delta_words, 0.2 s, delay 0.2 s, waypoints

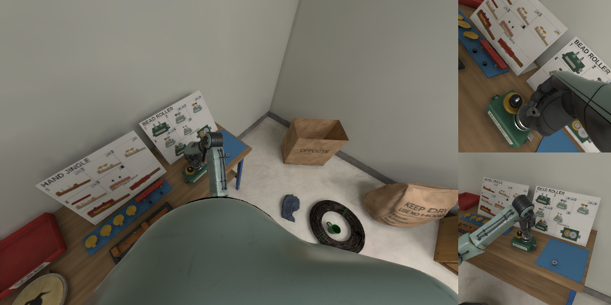R -187 731 443, -1 100 1, -91 -1 41, 17, tips 20 36 149, 31 72 149, 8 73 149, -13 52 67. Camera 842, 0 82 57, 100 0 0

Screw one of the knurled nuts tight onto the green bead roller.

R down 1 cw 17 close 14t503515496i499493498m500493497r500499500
